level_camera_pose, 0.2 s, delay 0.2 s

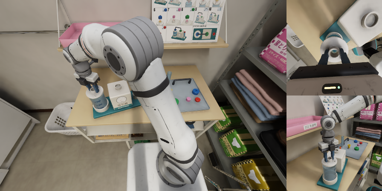R -287 478 425, -1 100 0, 95 1 -31, 37. Camera 1443, 0 78 62, 100 0 0
R428620356499600500595501469037

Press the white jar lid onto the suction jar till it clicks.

R428621356499600500595501468000
